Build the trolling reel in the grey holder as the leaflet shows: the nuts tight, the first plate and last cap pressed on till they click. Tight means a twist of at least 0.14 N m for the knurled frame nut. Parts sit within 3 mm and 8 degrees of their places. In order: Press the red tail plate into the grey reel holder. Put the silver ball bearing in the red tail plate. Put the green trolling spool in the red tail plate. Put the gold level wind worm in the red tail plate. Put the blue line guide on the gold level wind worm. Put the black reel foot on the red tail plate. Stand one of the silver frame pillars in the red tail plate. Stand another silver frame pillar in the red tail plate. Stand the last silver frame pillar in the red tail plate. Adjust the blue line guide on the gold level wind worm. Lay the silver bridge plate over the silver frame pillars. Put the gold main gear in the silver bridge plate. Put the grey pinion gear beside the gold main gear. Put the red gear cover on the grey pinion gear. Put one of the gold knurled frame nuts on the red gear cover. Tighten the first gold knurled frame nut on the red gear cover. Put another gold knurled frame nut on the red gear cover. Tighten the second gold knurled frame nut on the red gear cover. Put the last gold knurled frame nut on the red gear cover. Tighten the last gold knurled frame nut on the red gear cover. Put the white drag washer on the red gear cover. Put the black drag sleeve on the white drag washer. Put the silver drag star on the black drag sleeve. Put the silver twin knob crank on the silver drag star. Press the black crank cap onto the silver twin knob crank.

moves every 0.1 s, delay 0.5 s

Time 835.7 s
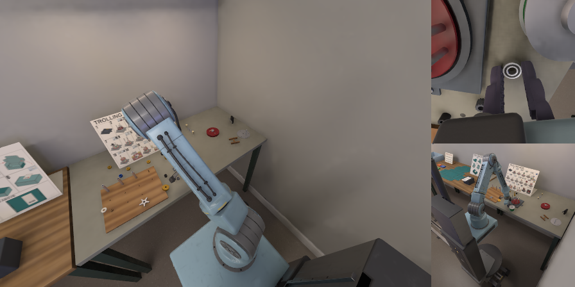C544 R463675366509598516587500450020e458549324

R486471531500495500500
R485486535500496500500
R485497535500497500500
R486502532500497500500
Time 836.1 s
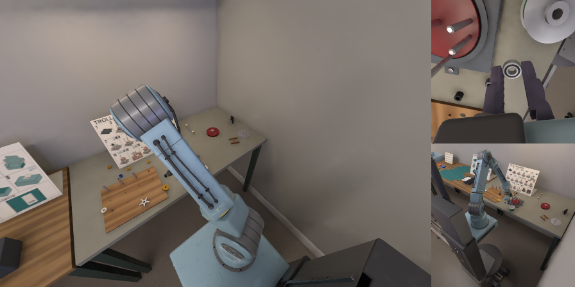C544 R462657369508598516589500454020e462539312

R491507522
R494510513500499501500
R497507505
R500503501
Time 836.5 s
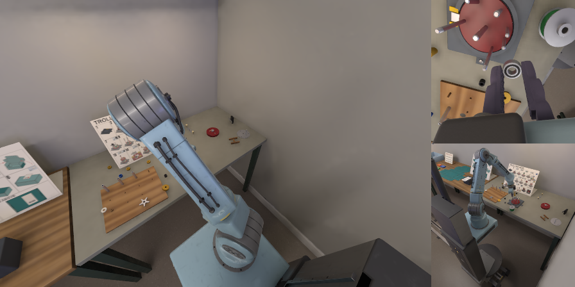C544 R456646382507598516591500459020e461541316

hold
hold
R500503500
R500506500
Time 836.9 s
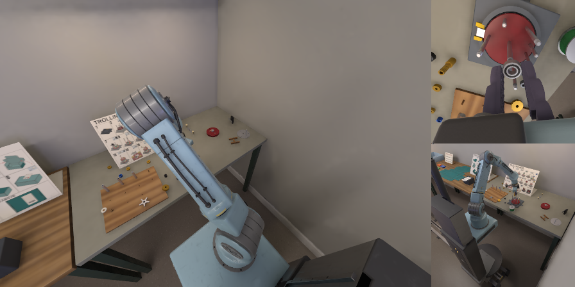C544 R453649390506598516592500462020e459546321

R500507500
R501505499
R501504499
R500505500
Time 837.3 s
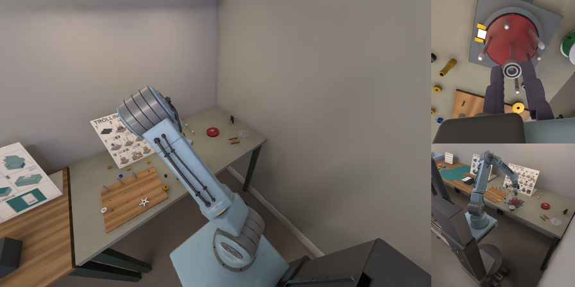C544 R453649390506598516592500462020e459546321

R500507501
R500510500
R500516500
R500521500
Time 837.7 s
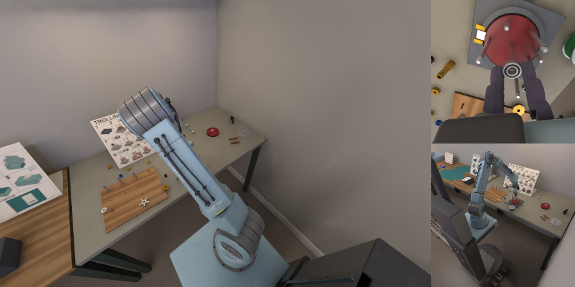C544 R453652390506598516592500462020e459547323

R500523500
R500523500
R500519500501500500500
R500513500
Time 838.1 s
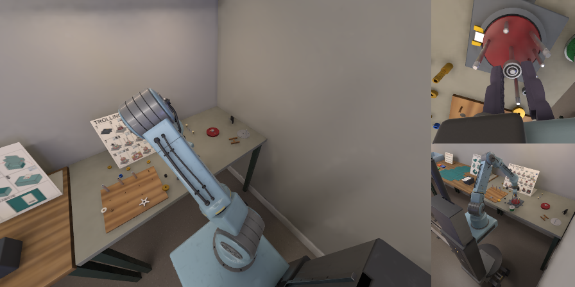C544 R453656390506598516592500462020e457549325

R500508499
R500505500
hold
R500500500
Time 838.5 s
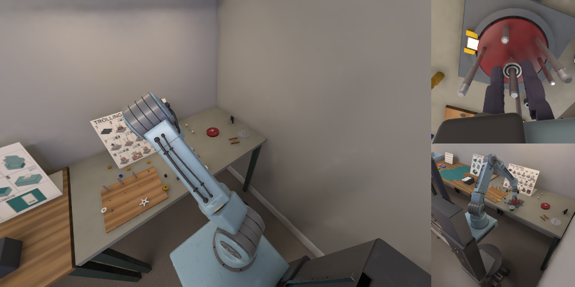C544 R453666390507598516592500462020e455554329

hold
hold
R500500500500500500510
R500500500500500500506
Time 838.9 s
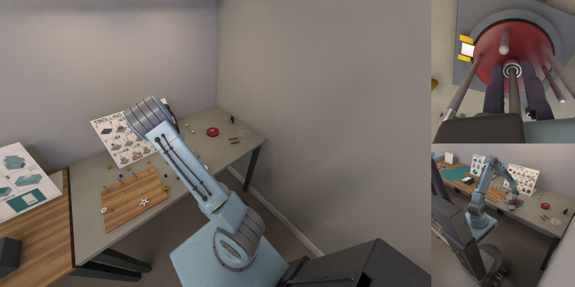C544 R453669390506598517592501462020e455556330

hold
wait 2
R499499500
R499493500
R499483501
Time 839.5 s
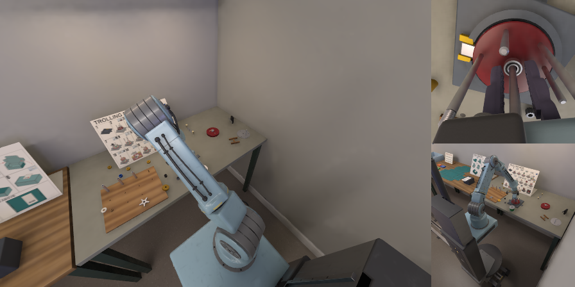C544 R453669390506598517592501462027e455556330

R500473501
R500468500
R500466500
R500468500
R504473497499500500500
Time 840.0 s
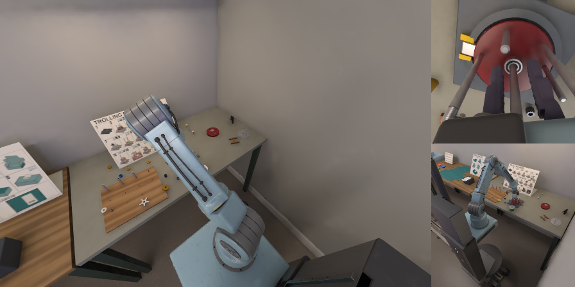C544 R452667390506598517592501462027e455554328

R512479491498500500500
R523488482496499501503
R533497475495499502500
R539506471494500503500
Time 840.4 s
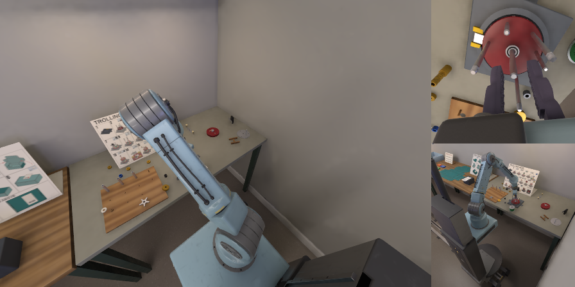C544 R452653390506598517592501462027e459547322

R539515471493500502500
R534524475494500502500
R525529481495500502500
R516528488496500501500
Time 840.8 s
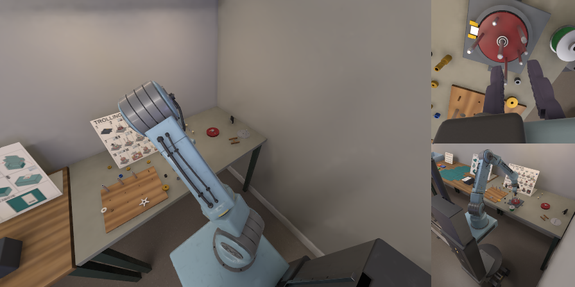C544 R460646385505599513593500462030e467539319

R508522494497500501500
R503513498
R501505499
hold
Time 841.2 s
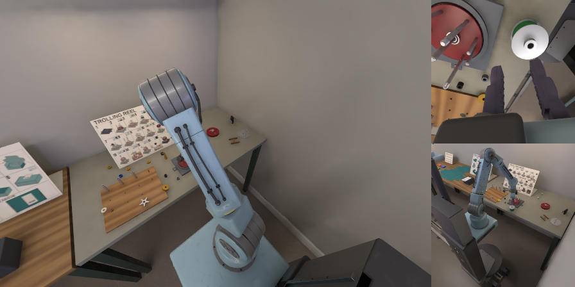C544 R475653373501600504593501462030e476537324

R500500500
hold
R500502500
R500506500
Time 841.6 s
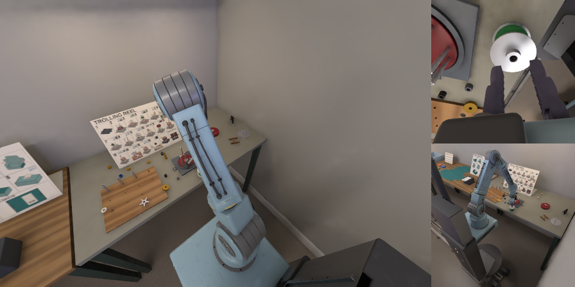C544 R478661370500600501593500462030e477540330

R500509500
R501511500
R500510500
R500507500
R500504500
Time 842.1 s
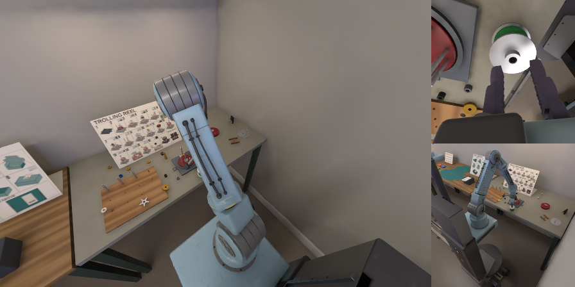C544 R478662370500600501593500462030e477540331

R501501499
R501500499
R501500500
hold
